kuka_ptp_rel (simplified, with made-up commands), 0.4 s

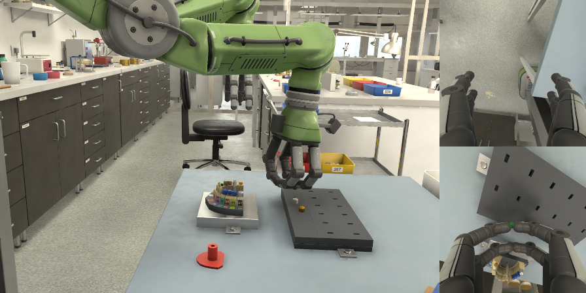R joints -21 10 37 45 139 121 -129, 502 -33 43, -12 -4 -99, 32 -95 0, 2, tips 18 -9 130, 18 9 130, -18 6 130, -18 -7 130. L joints 20 -21 72 57 53 -139 123, 454 333 157, 0 0 -100, 0 -100 0, 126, tips 18 74 147, 18 -74 147, -18 -74 147, -18 74 147. Torso joints 845. Base. Camera 306 -755 298, 9 97 -24, 100 -9 2

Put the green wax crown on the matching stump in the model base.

R: PTP_REL {A1 -2.50, A2 -16.51, A3 13.31, A4 10.27, A5 -6.70, A6 11.40, A7 -3.04}
R: GRIP(0.0)
L: PTP_REL {A1 0.00, A2 -0.06, A3 0.05, A4 0.04, A5 0.02, A6 -0.03, A7 0.02}
